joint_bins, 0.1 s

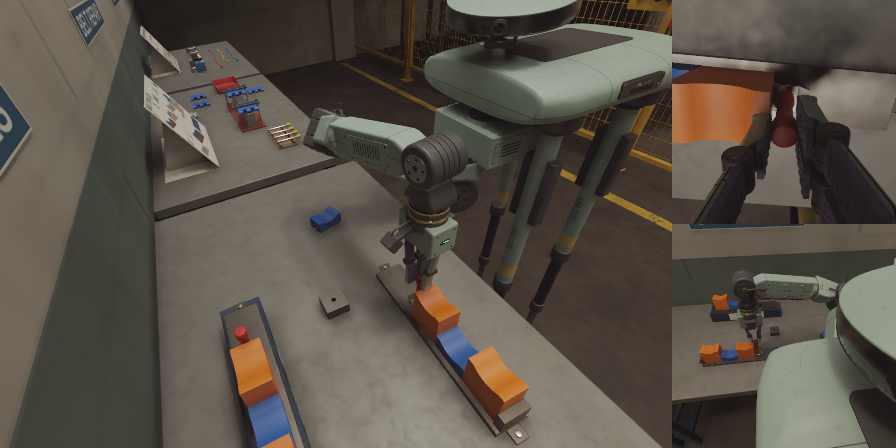R joints 26 118 -62 114 -52 101 94, 491 242 105, 0 0 -100, 10 -100 0, 17. Torso joints 520. Base. Camera 766 583 598, -25 -73 -64, -91 40 -9

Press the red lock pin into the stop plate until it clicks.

128 128 128 129 127 127 128 106 128 128 128 128
